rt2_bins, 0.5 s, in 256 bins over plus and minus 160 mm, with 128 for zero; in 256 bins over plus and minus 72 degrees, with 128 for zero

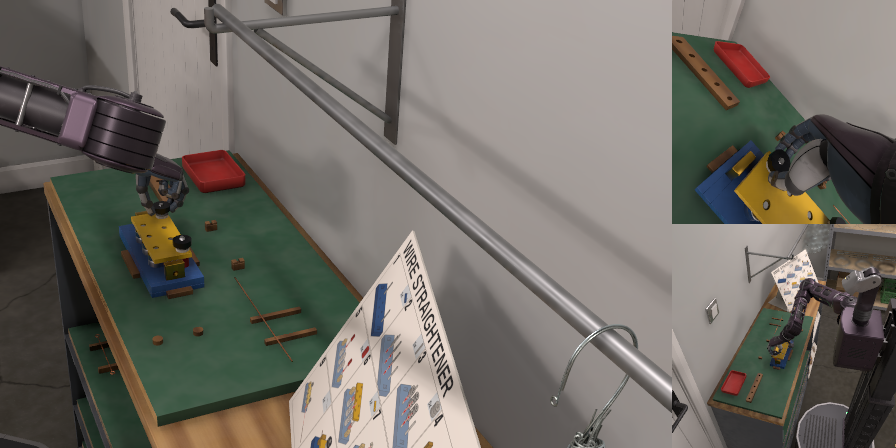R 419 -111 86, 0 0 -100, 100 9 0, 21, tips 11 22 104, 19 57 105, 5 55 105, -8 36 47, -18 35 43. Base. Camera -46 -1505 841, 44 76 -47, 87 -48 3

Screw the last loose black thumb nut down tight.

0 128 129 127 128 129 173 159 123 111 132 129 136 129 128 137 129 128 128 128 128 128 128 128 128 128
